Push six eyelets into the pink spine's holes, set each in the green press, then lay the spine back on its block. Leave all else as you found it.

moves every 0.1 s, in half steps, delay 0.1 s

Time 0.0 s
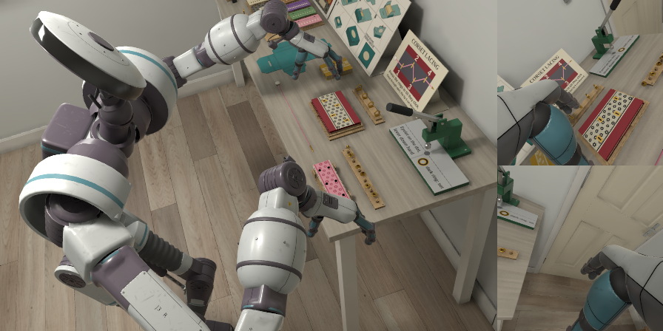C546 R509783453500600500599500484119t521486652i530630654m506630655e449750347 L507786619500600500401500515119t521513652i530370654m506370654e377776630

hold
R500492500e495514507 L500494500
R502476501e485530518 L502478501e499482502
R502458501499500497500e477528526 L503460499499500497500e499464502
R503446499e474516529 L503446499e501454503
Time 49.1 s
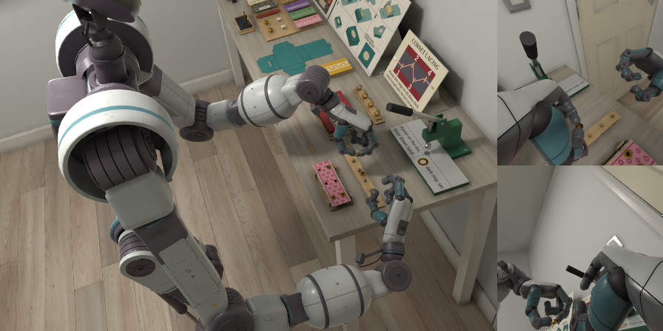C546 R541790494474500596568429519011t524536634i526580636m509555592e436790403 L527793529491593463400491501000t525451632i526421635m509445579e406789578

L489470472470482512500
L490474477470482512500
L492484486470480512500e489508485
L496494494472480513500e484502509
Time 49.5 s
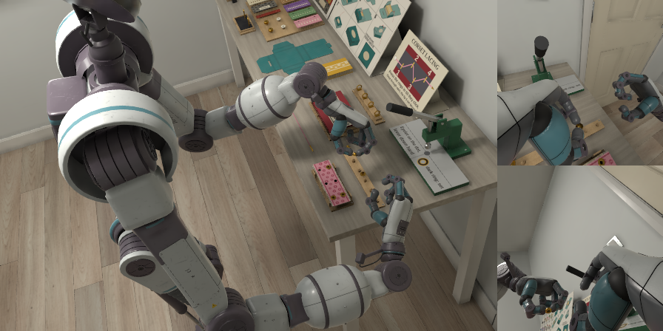C546 R541790494474500596568429519011t524536634i526580636m509555592e436790403 L525787523490581442402481490000t525451632i527421635m509445579e404792572

L499504504472482513500
L500504506470482510500
L499506504470480510500e472508494
L497508501470480512500e472504511
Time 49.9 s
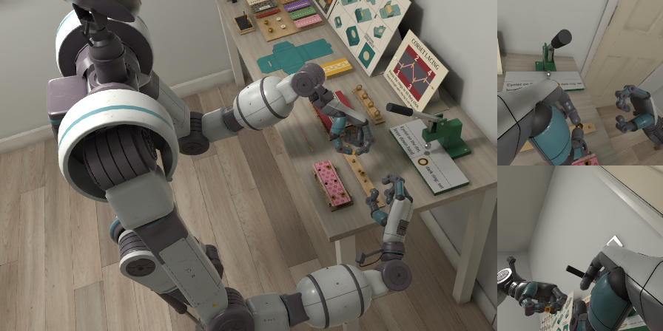C546 R541790494474500596568429519011t524536634i526580636m509555592e436790403 L525787523493568427406472483000t525451632i527421635m509445579e401793571

L499506504470480512500e472506500
L498508506470480512500
L499506504470480510500e470508489
L497506501470482510500e468504505
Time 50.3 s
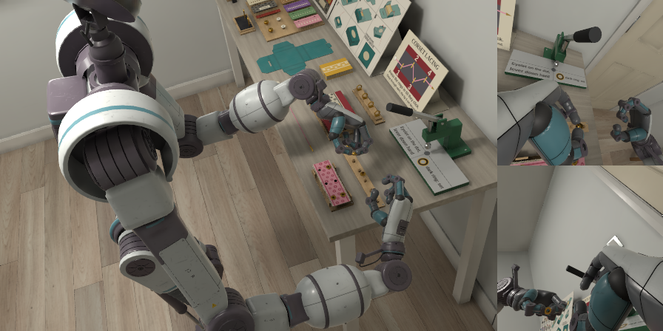C546 R541790494474500596568429519011t524536634i526580636m509555592e436790403 L525788523500548412412458477000t525451632i527421635m509445579e393795569

L497508503470482510500e468504499
L497506503470480512500e468504494
L497508501470480512500e468504501
L497506501470480510500e468506490
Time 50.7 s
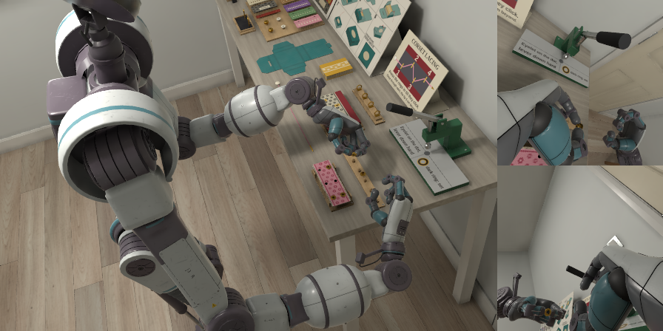C546 R541790494474500596568429519011t524536634i526580636m509555592e436790403 L525788523510528405420445475000t525451632i527421635m509445579e387795570

L496508500470480510500
L496504500472480511500e469506480
L496506499472482511500e470502499
L497506501475484510500
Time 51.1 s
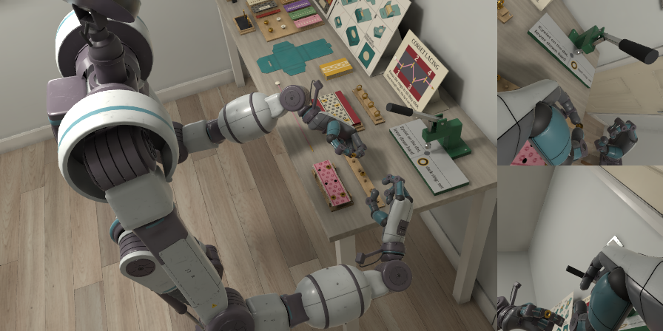C546 R541790494474500596568429519011t524536634i526580636m509555592e436790403 L525789523522509403428434477000t525451632i527421635m509445579e380797567

L497506501480488507500e479502494
L498502499487492506500e485500505
L500500500493496502500
L500502500497498501500
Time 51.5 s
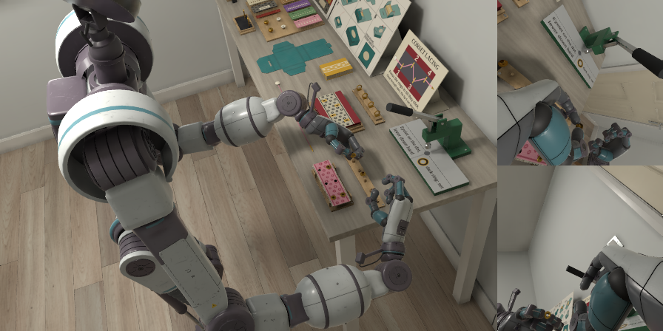C546 R541790494474500596568429519011t524536634i526580636m509555592e436790403 L524789523528500404432429480000t525451632i527421635m509445579e377797566

hold
hold
R490500520t500499500i500501500e485510522
R479500543e473520543
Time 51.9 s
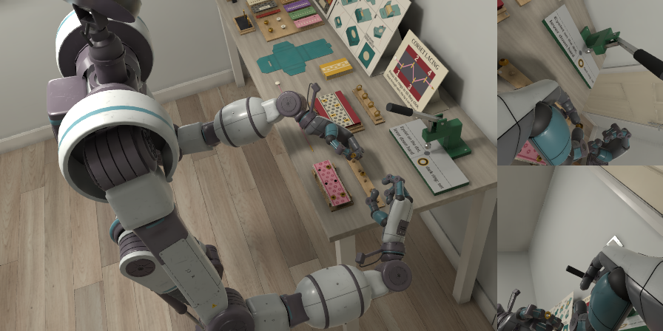C546 R541790494474500596568429519011t524536634i526580636m509555592e436790403 L525789523528500404432429480000t525451632i527421635m509445579e377797566

R467498564
R463496574
R462496578
R465498570
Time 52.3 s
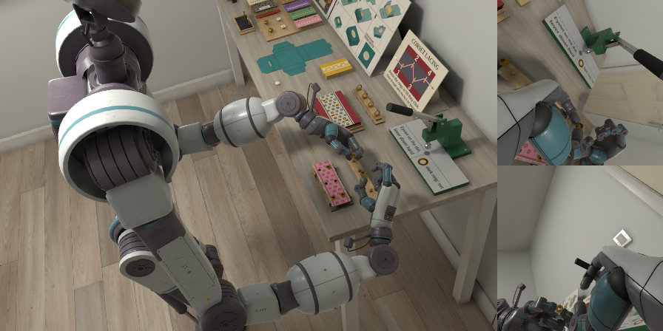C546 R533789510473500596568429519012t524535633i526581636m509555592e429795413 L525789523528500404432429480000t525451632i527421635m509445579e377797566

R470500555
R479498539e489504513
R490500520
R498500506
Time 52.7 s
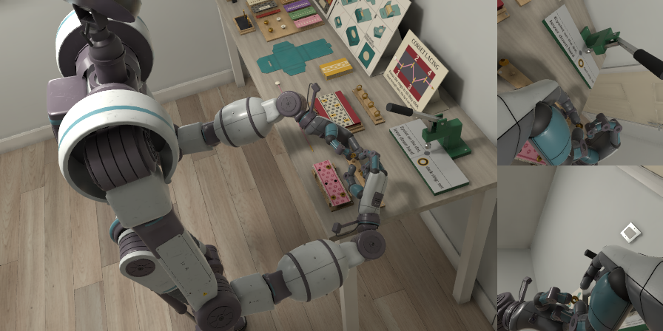C546 R529789519474500596568429519012t524535633i526581636m509555592e427796417 L525789523528500404432429480000t525451632i527421635m509445579e377797566

hold
hold
R497498507507508503500
R496498516514514503500
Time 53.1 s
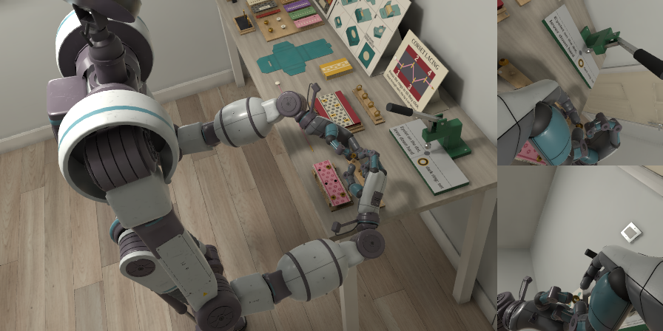C546 R529789520475498597569429516012t524535633i526581636m509555592e425796419 L525789523528500404432429480000t525451632i527421635m509445579e377797566

R492498521514514503500
R497496518510510502500
R498498516
R498500510 Lt501496498i500504498
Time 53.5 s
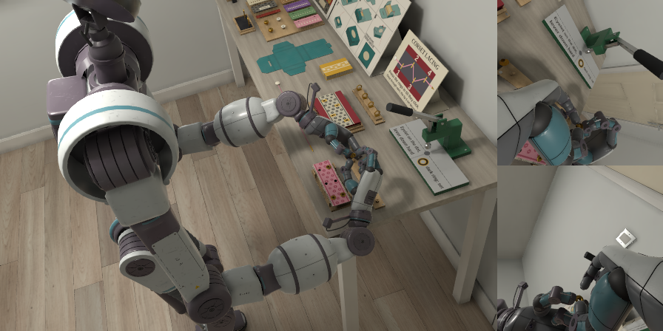C546 R528788524483491598571429506012t524535634i526581636m509555592e419798427 L524789523528500404432429480000t525451632i527421635m509445579e377797566

R498500506
R499500502
hold
Rt500502500i500498500
Rt500505500i500495500
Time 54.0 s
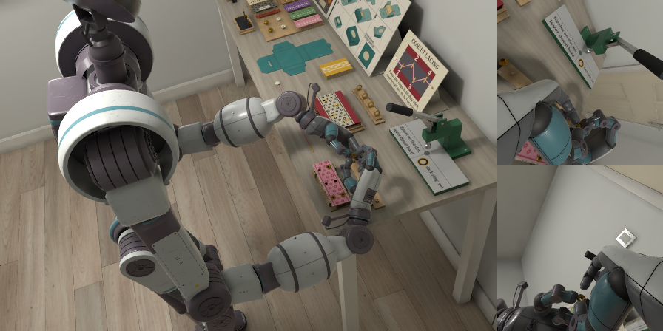C546 R528788524483491598571429506012t524535634i526581636m509555592e419798427 L525789523528500404432429480000t525451632i526421635m509445579e377797566

Ri500495500
Rt500499500i501495500
Ri501495500
Ri501495500
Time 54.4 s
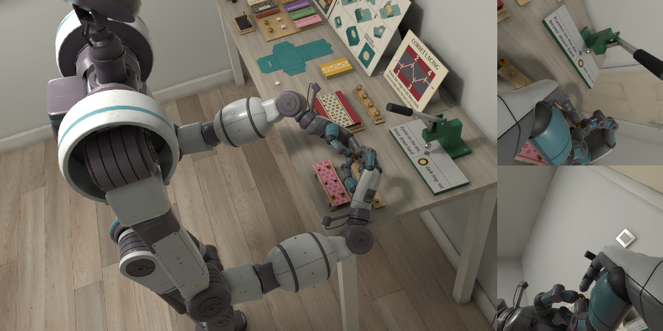C546 R528788524483491598571429506007t524537634i527575636m509555592e419798427 L525789523528500404432429480000t525451632i526421635m509445579e377797566

Ri500495500
Ri500495500
Ri500495500
Rt500503499i500499499
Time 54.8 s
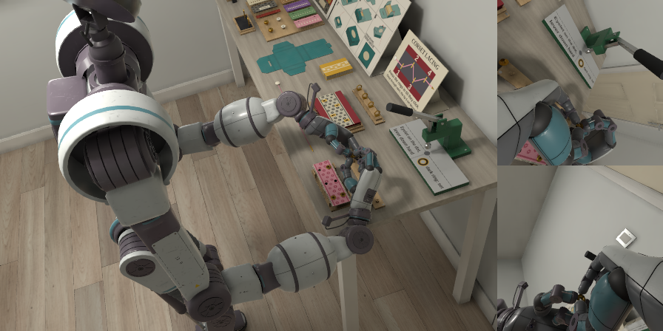C546 R528788524483491598571429506005t524536634i527569636m509555592e419798427 L525789523528500404432429480000t525451632i526421635m509445579e377797566

Rt501505499i501498498m500500498
Rm500499496
Rt500505499i500496498
Rm500500496
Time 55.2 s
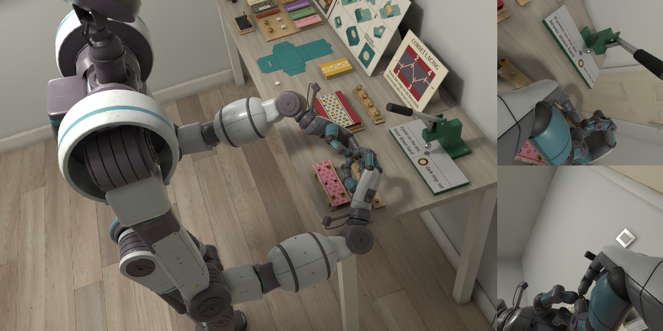C546 R528788524483491598571429506003t524538633i528569635m509554590e419798427 L525789523528500404432429480000t525451632i526421635m509445579e377797566

Ri501496499m500500496
hold
Rm500500498
Lt501497499i501504499
